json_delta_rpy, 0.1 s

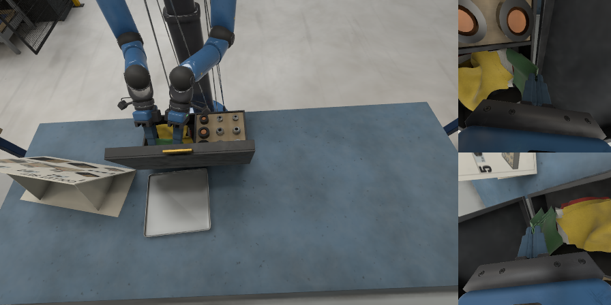R 545 -122 143, 57 -5 -82, -81 13 -57, 4. L 559 -30 143, 53 -27 -81, 81 -14 57, 4. Base. Camera 958 143 788, -46 1 -89, 10 99 -4

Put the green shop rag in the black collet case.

{"right": {"position": {"x": -7.4, "y": 0.1, "z": -4.2}, "rotation": {"roll": -0.1, "pitch": -0.2, "yaw": 1.0}, "grip": 0.00}, "left": {"position": {"x": -9.0, "y": 0.2, "z": -4.7}, "rotation": {"roll": 0.1, "pitch": 0.0, "yaw": 0.9}, "grip": 0.00}}
